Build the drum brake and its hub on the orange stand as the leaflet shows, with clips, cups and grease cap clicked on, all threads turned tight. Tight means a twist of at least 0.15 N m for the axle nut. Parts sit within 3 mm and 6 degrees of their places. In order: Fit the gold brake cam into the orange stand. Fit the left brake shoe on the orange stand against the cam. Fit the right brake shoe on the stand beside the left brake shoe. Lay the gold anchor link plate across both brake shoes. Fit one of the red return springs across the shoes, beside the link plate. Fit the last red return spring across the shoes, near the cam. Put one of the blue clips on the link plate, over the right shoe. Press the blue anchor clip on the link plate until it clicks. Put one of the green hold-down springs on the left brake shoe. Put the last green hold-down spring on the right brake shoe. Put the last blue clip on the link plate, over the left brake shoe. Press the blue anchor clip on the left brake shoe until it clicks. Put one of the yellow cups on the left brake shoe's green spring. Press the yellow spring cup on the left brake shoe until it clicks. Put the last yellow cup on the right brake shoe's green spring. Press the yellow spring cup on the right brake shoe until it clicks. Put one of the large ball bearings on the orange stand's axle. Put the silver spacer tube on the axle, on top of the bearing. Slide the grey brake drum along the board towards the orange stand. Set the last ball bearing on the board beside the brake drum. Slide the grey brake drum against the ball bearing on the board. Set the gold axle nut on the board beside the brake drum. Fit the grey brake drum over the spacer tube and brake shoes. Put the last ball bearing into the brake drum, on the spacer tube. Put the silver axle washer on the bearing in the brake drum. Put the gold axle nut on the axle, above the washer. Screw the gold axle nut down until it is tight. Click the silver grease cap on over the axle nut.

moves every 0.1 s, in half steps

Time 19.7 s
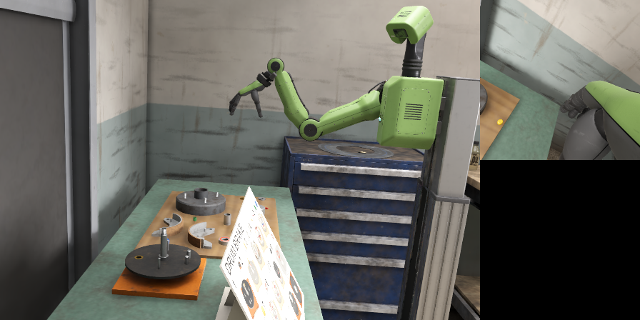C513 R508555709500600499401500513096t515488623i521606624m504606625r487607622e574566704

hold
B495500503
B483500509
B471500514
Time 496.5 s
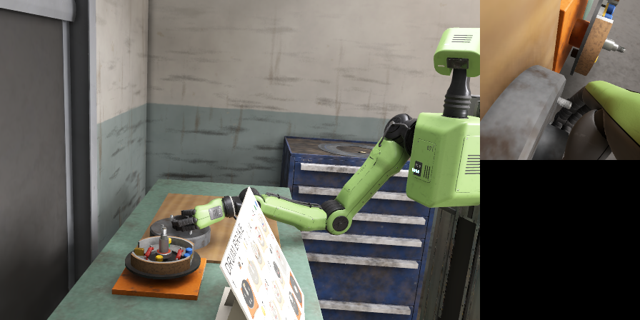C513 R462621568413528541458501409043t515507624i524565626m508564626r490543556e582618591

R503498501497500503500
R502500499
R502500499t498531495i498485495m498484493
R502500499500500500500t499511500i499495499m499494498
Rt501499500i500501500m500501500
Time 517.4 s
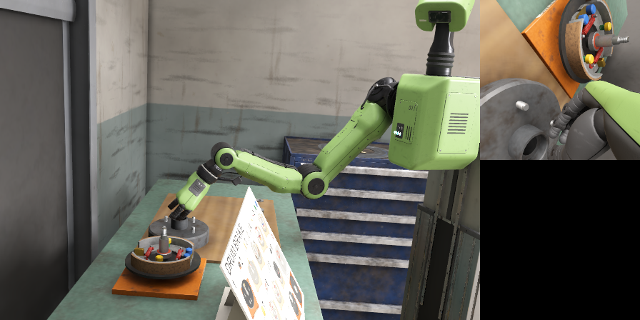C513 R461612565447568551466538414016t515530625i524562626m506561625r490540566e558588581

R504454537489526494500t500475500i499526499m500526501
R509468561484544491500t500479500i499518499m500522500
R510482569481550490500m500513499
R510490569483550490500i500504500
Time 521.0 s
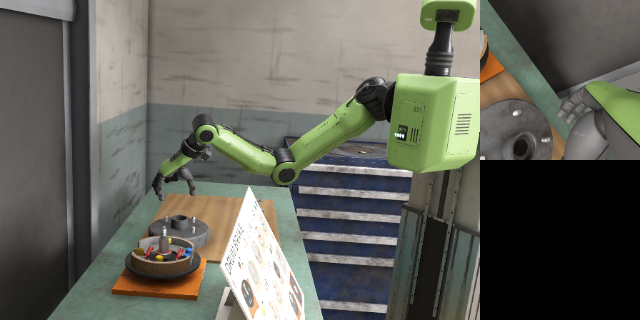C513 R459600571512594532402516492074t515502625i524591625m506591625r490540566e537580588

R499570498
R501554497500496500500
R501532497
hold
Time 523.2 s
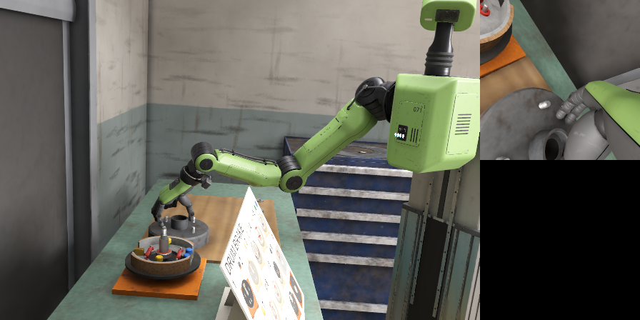C513 R459621570511594532402516487072t515504625i524590625m506590625r490540566e542585588

Rt500501500m500498500
R500500500t500506500i500496500m500496500r500500499
Rt501514500i500493500m500493500r500500497
Rt501524498i499489500m500488499
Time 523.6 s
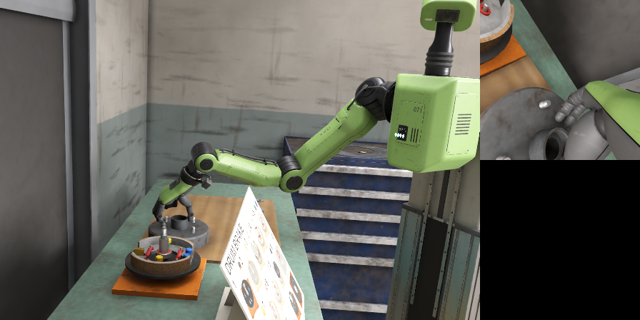C513 R459621570511594533402516487061t515508625i523583625m506584625r490540564e542585588

Rt501521498m500492499r500500497
R496502500501498502500r500500497
Rt500493500i501505500m500505501r500500503
R497502499t500491500i501505500m500507501
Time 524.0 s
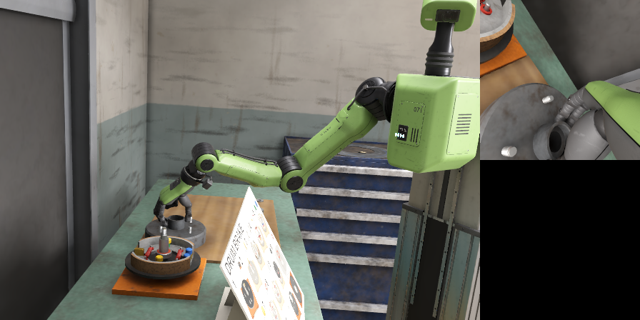C513 R459621571511594533402516486048t515516624i523579626m506579624r490540562e543585588

Rt500491500i501505500m500505501r500500504
Rt500497500i500502500m500501500
Rt500503500i500497500m500497500
Rt500509500i500497500
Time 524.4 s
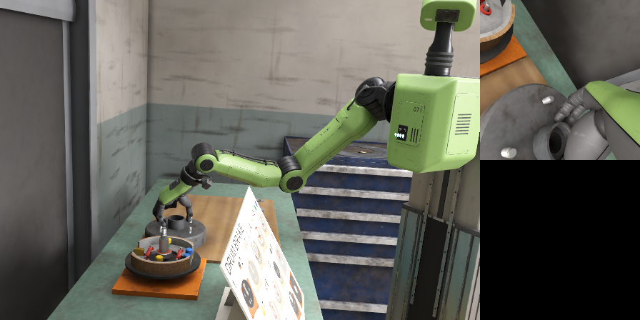C513 R459621570510594533402516486057t515511624i524582626m506582625r490540566e543585588

Rt501517499i500493500m500494499r500500497
Rt500504500i500498500m500498500r500500499
Rt500498500i500498500m500498500r500500501
R497502499t500499500
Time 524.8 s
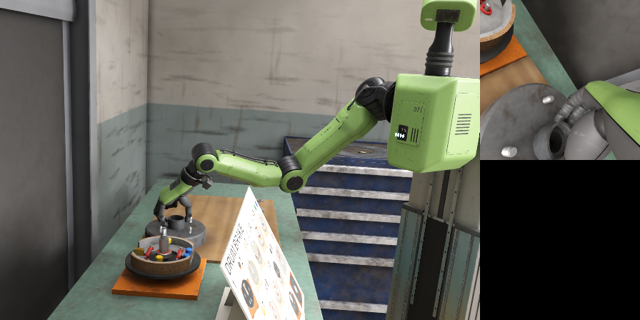C513 R459621570510594533402516486049t515515624i524579626m506579625r490540565e543585588

Ri500496500m500496500
Rt501511498i500495499m500496499r500500499
Rt502523496i499490498m500491498r500500497
Rt502530493i499487497m500489497
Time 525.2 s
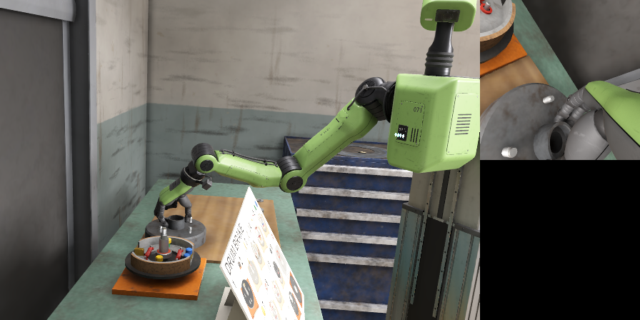C513 R459621570511594533402516486045t515516624i524576625m506575625r490540565e543585588

R500500500t502531492i498485497m500488496r500500497
Rt503533491i498484497m499487496r500500497
R499502498t503532491
Rt503534490i499483497m500487496r500500497
Rt504536489i499482496m500486496
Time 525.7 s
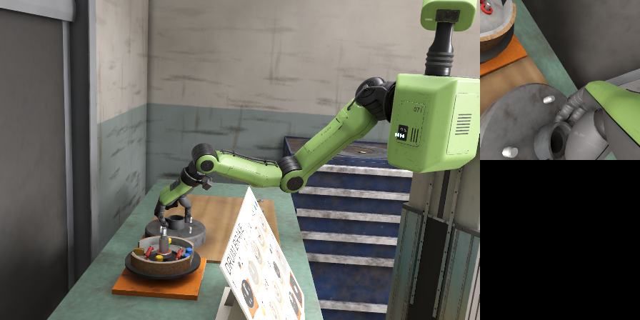C513 R459621570510594533402515486043t514517624i523576625m506575624r490540560e543585588

Rr500501497
Ri498482496
R500504500
Rr500501498
hold
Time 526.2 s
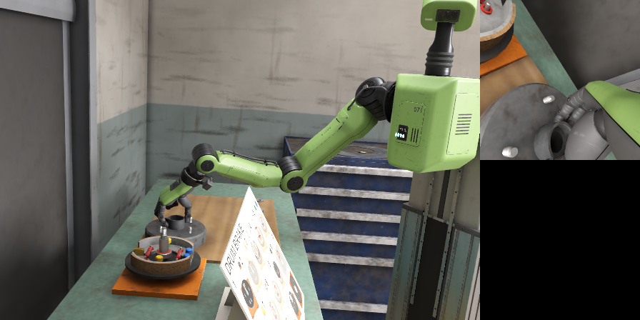C513 R459621570510594533402515486043t514518624i524576625m506575624r490542556e543585588

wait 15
R499500498t502519496i499491498m500493498
R499498498t500499500i500499500m500499500
R499496498t500499500i500501500m500501500
Rt500498500i500503500m500503500
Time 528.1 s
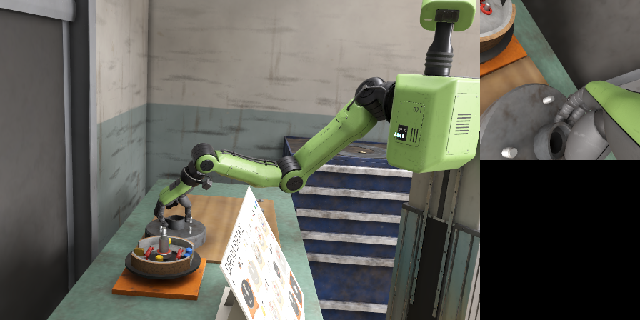C513 R459621570510594533402516486046t514515624i524577625m506575625r490542556e543585588

R499496498500500500500t500498500i500504500m500504500
R497496499t500492499i500508500m500508500r500499502
R496498500t501485499i500513500m500514500r500499505
R494500500t501489500i500509500m500511501r500500507
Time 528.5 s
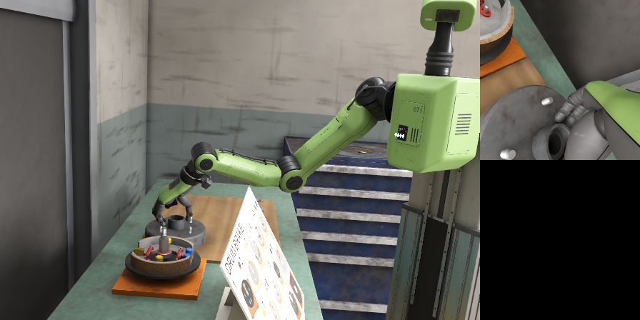C513 R458620570510594533402516486064t514507624i524586625m506585625r490541558e542585588

R493500498t500495500i500505500r500499506
R495498498500498500500r500499505
R495498498t500501500
R496500500
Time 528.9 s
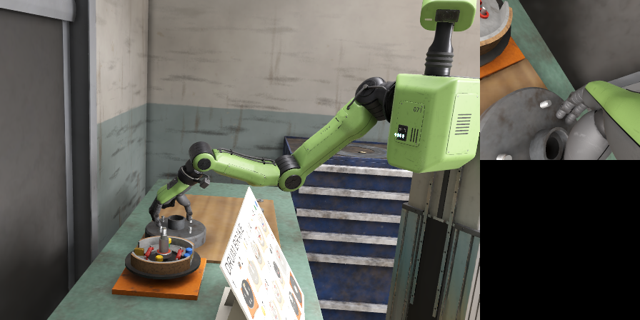C513 R457620570510594533402516485075t515502624i524591625m506591626r490540565e541584587

Rr500500501
hold
hold
Rt500507501i500495500m500495500
R500502500
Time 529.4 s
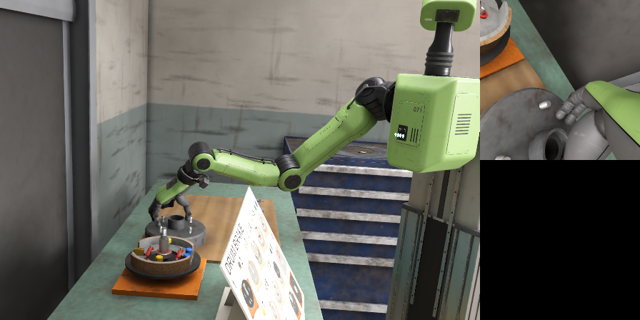C513 R456620570510594533402516485069t515505624i524589625m506589626r490540566e541584587

Rt500506500i500495500m500495500
Rt500499500i500495500m501495500
Ri500495500m501495500
Ri500495500m500495500
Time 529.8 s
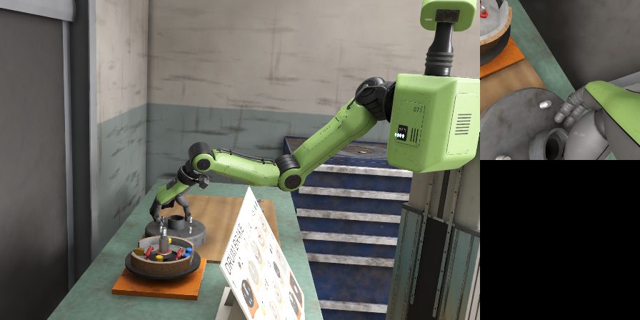C513 R456621570510594533402516485063t515505625i524582625m507582626r490540566e541584587

Ri500495500m500495500
Ri500495500m500494500
Ri500495500m500494500
Ri500495500m500494500
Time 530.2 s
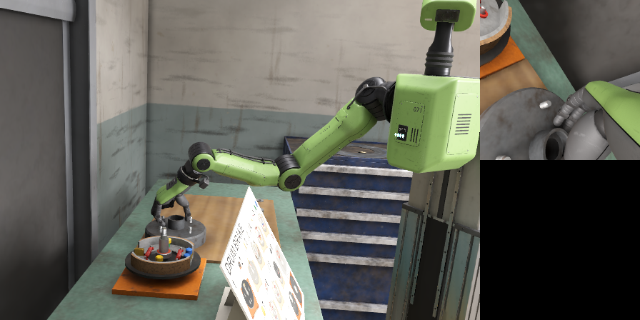C513 R456621570510594533402516485056t515504625i524576625m506575626r490540566e541584587

Ri500495500m500494500
Ri500495500m500494500
Ri500495500m500494500
Ri500495500m500494500
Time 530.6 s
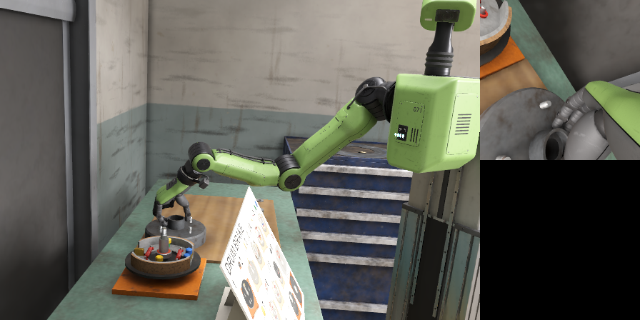C513 R456621570510594533402516485049t515504625i524570625m506568626r490540566e541584587

Ri500495500m500494500
Ri500495500m500499499
Rt500502500i500499500m500498499
Rt500507500i499499499m500496498r500500499
Rt500511500i499496499m500494498r500500497
Rt501512500i499494499m500493498
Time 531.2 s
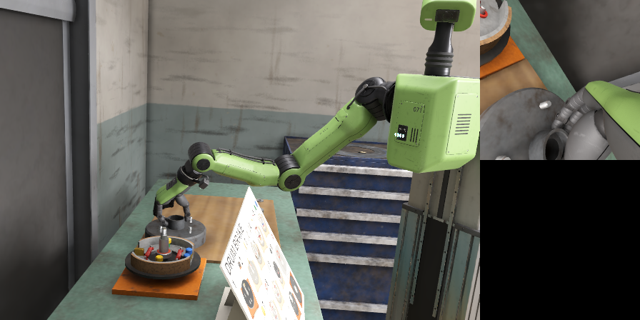C513 R456621570510594533402516485046t515505625i524567625m507566626r490540565e541584587

Rr500500497
Rt501513500i499493499m499492498r500500497
hold
R502502499i500494498r500500497
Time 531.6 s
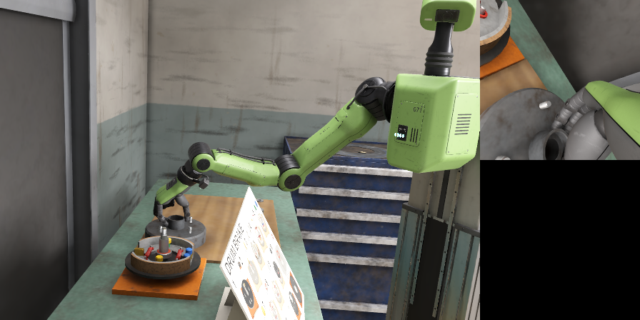C513 R456621570510594533402515485045t515506625i523566626m506565626r490540560e541584587

hold
Rr500501497
hold
R502502499
R502504499r500501499
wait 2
R502504499i499494499r500501499
hold
R502506499
hold
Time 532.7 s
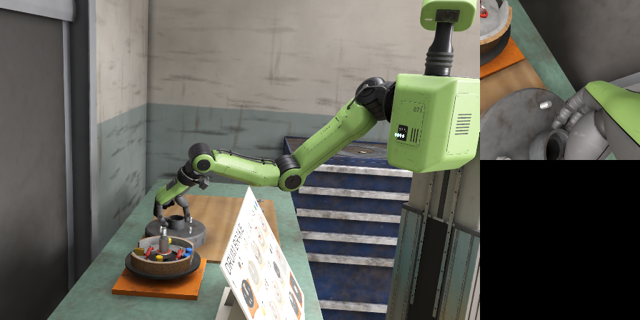C513 R456621570510594532402515485044t515506625i524566625m506565626r490543556e541584587

hold
R502506499
R502508499
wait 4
Rt501523498i499490497m500489496r500500501
Rt502536494i498484495m500483493
R502504499t503541491i497482493m500481491
hold
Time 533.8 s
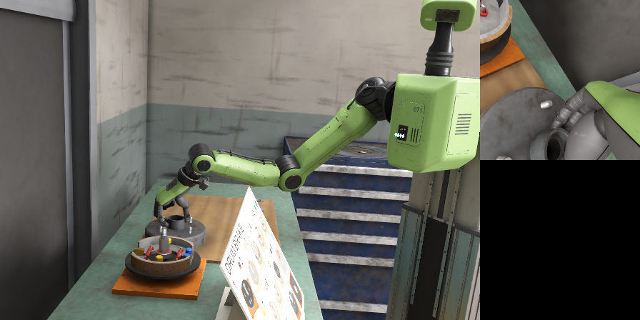C513 R456621570509594532402515485043t515507625i523565625m507564625r490543557e541584587

Ri497482493r500500499
R502502499i498482494
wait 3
R501502497501498497500
hold
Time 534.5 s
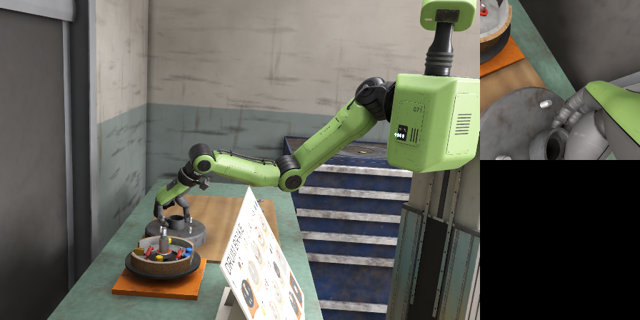C513 R456621570509594533402515485043t515507624i524565625m508565625r490543556e542584587

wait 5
R501500497
hold
R501498497500502496500
R501496497500502494500
R501494497
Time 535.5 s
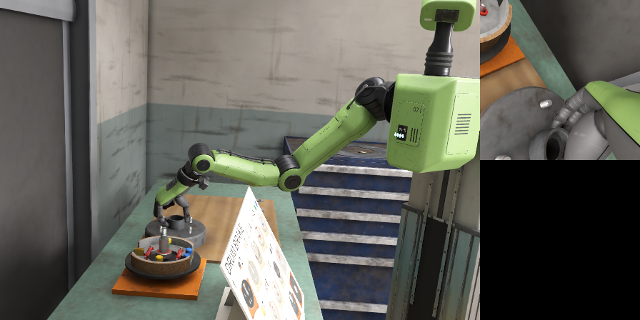C513 R456621570510594533402516485043t516507624i524566625m508565625r490543556e541584587

R501492497502502493500
hold
R501490497
R501488497502502493500
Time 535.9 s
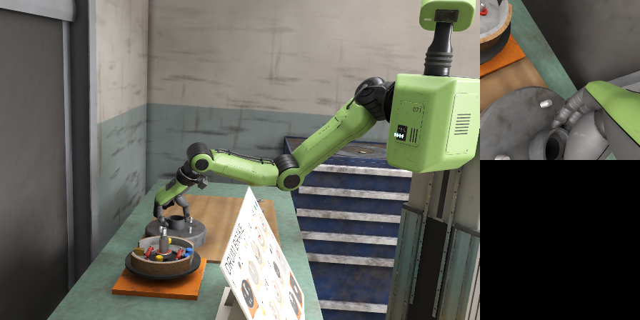C513 R456621570512594533403518486043t516507624i525566625m508565626r490543556e541583586

hold
hold
R500488500502502495500
R498486501502502493500
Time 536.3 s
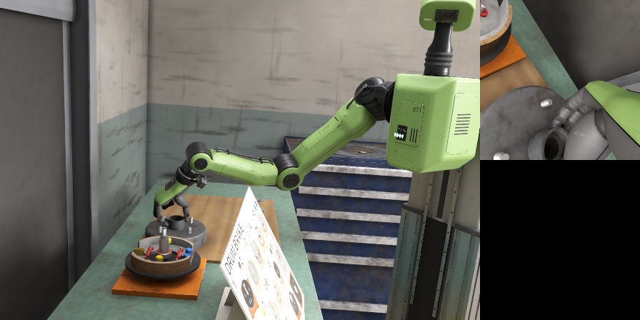C513 R456621570514593533403519486043t518507624i525566625m508565626r490543556e540583586

R497486499503502490500
R497486499503500490500
R497486499503500490500
R499488498501502491500
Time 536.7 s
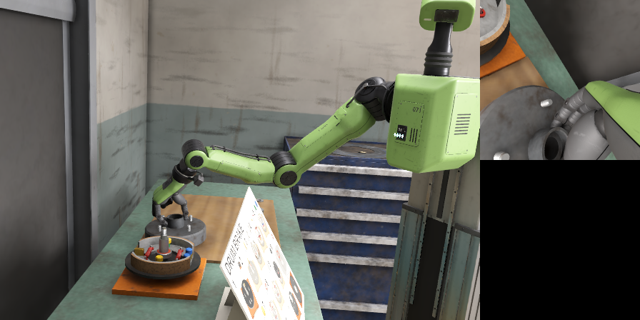C513 R456620570518592534404524486043t518508624i525566625m508565626r490543556e538580584

R499482498501502491500
hold
hold
Rt499539492i496480493
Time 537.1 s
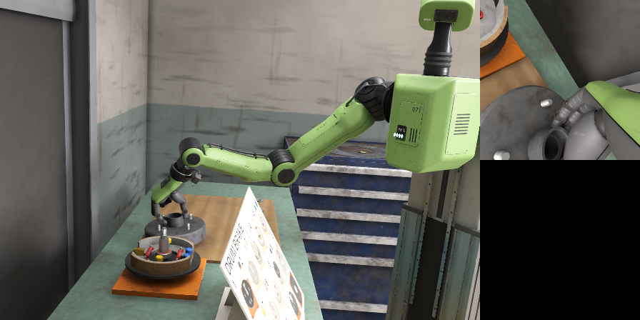C513 R455619570521592534404526487043t518508624i525567626m509565626r490543556e536579583

hold
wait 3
Rt498538492m497479491
R502490499
hold
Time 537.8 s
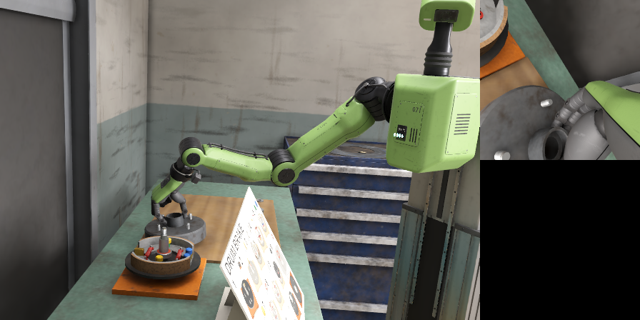C513 R455619570521592534404526487043t518508624i524567626m508565626r490543556e536579583

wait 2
R502488499
R502488499500500496500t497538492
R500486500502500493500
R500486500
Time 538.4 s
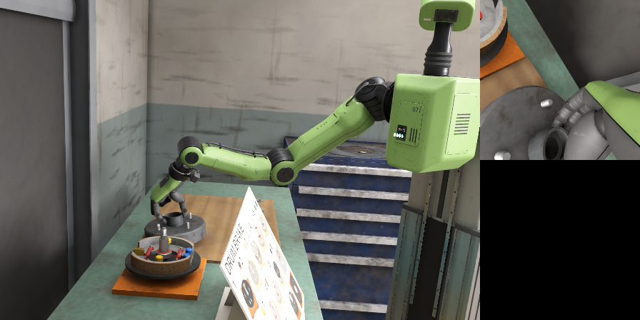C513 R455618570522591534405528487043t517508624i524567626m508565626r490543556e535578582

R499486498502500493500
R499484498501500491500
R499484498501498491500
R501484497503496490500
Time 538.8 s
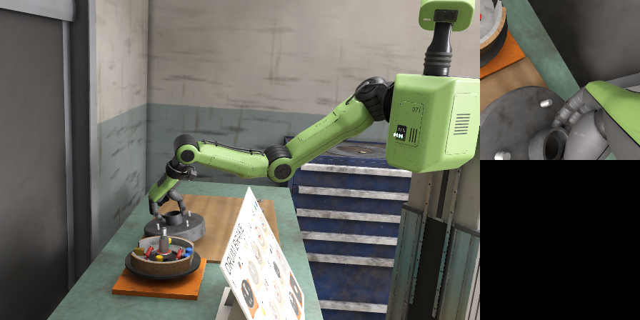C513 R454618570525590535406531486043t517509624i524567626m508566627r490543556e533575581

R501484497503496490500
R499484498501498491500
R501486497502498493500
R501486497
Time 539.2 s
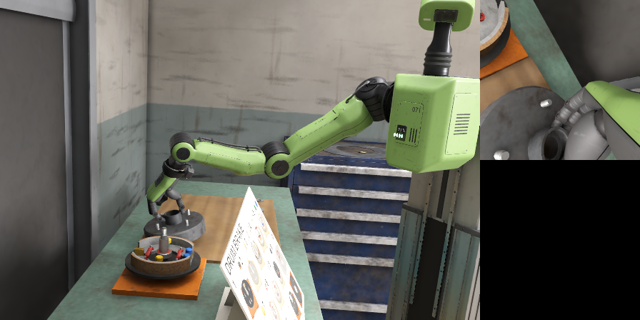C513 R454617570529589536408536484043t516509624i524568626m508566627r490543556e531572579

R503488497501498497500
Rt498538492i498479493m497478489
R504488499
hold
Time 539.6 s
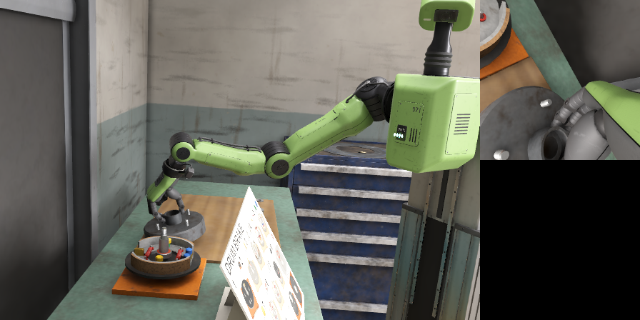C513 R454617569529589536408536484043t516509625i525568626m506565626r490543556e531572579

hold
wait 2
R504490499500502500500
R506492500499504503500
R508494499500504504500
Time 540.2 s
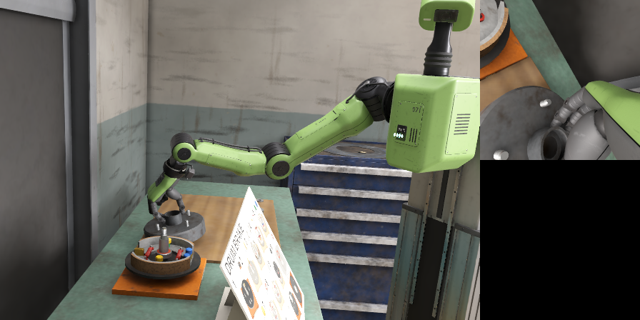C513 R454617570528589536407535485043t516509625i525568626m506565626r490543556e532573580

R509494501500504506500t497538492m499480491
R507494502498504507500
R507494502500502506500
R508496499500502504500
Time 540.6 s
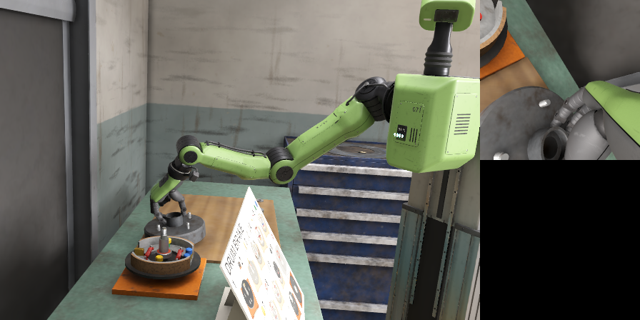C513 R455618570523591534405529487042t514509625i525568626m504565626r490543556e535577582

R508494499500502504500
R511510500501500502500t506528490i496478493m501481493
R510516503500500500500t505512495m500488497
R512516502t504511495m500488496
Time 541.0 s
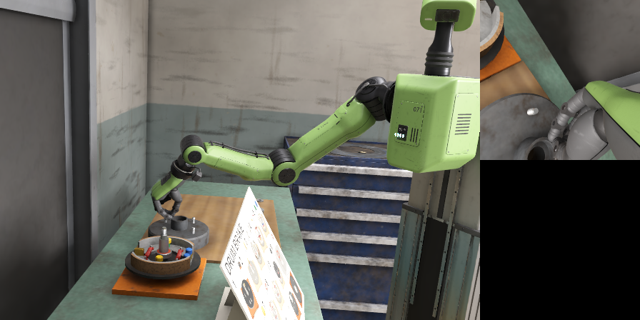C513 R455617570518593533404523487000t516543619i524548622m505545620r490543556e536579584

R512514502501500497500i496491496
hold
hold
Rt501507497i497492497m500495497r500501498
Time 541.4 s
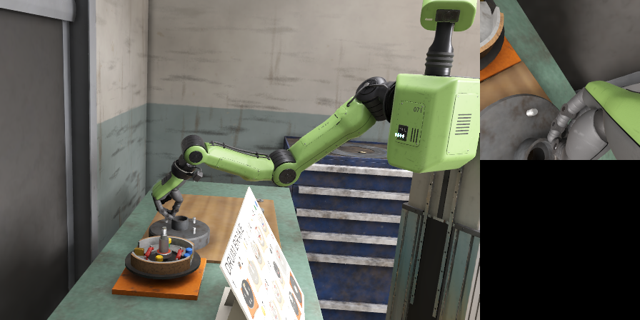C513 R455617569517593533403523487000t516542619i524548622m505542620r490543556e537579584

R500500500500500500500t500499500i498496499m500499500
Rt499491503i499501501m500503502r500501498
Rt499490504i500500502m501505504r500501498
Rt499489503i501501502m500506504r500500501
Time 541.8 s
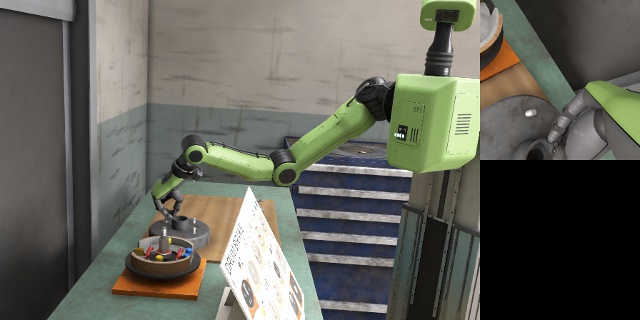C513 R455616570517593533403522487000t516535621i523549624m505545622r490544554e537579584

Rt499493502r500499503
R503498501500502500500t501507498i499496498m500497498r500498505
R501484504499504503500t503523492i496489495m499490494
R502474506498508507500t503525491i496490495m499490493
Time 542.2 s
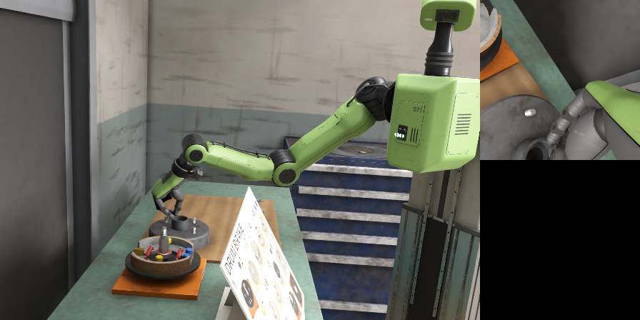C513 R455615570517593532403521488000t516537621i523546624m506544622r490542558e537579584

R502482506494512513500t500503499i501507501m500507501r500499503
R505494507491514516500t499478503i504528504m501531505r500499505
R505500507491514516500t499467504i503543502m501540505r500499507
R504500505490514517500t499466503m499535502
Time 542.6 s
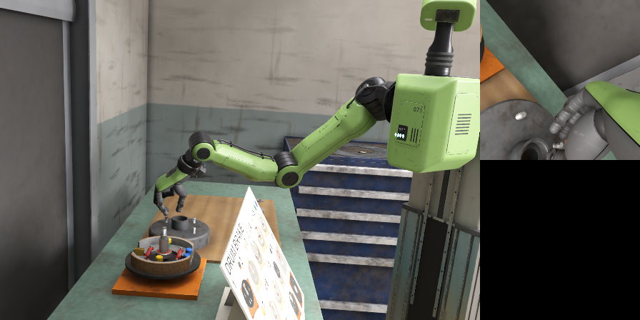C513 R455613571509596526401510497037t515521624i525573628m508571627r490541563e540582589

R506500504490514517500t500481500i499519498m498521499
R508500503488514518500
R510500503488512518500t500498500i499501499m500503499
R512498502487512516500
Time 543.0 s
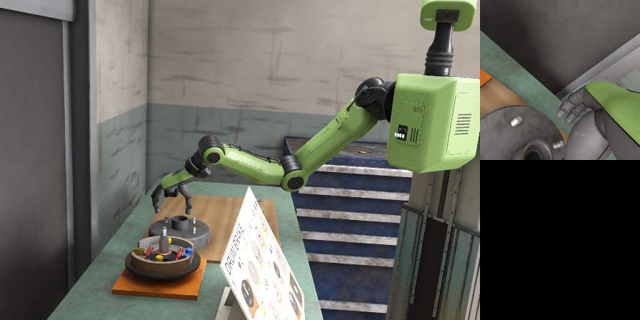C513 R456613571498599517400497507075t515502624i524591626m506592626r490540566e545586595

R513498499485512517500
R514500497485510517500
R516504496484508515500
R513504495487506511500
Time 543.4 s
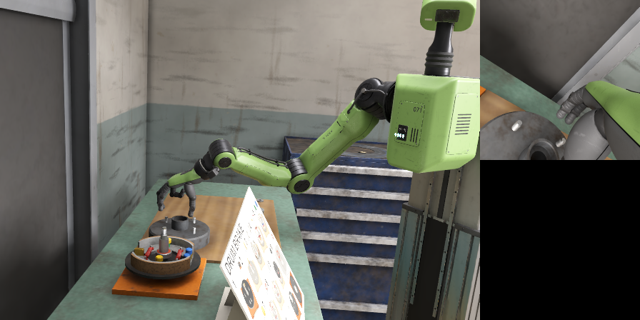C513 R459613571487599506402486516075t515502625i523591625m506591625r490540566e551590601

R507502497494502507500
hold
R499500498500500500500
hold
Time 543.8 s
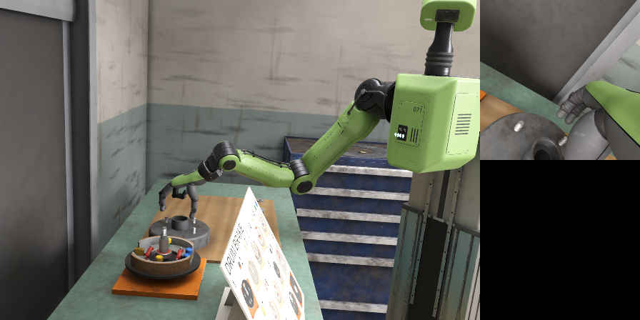C513 R460613570484599503403484517075t515502625i523591625m506591625r490540566e553590602

hold
R500500500
hold
R500500500
R501500502
hold
R500500500
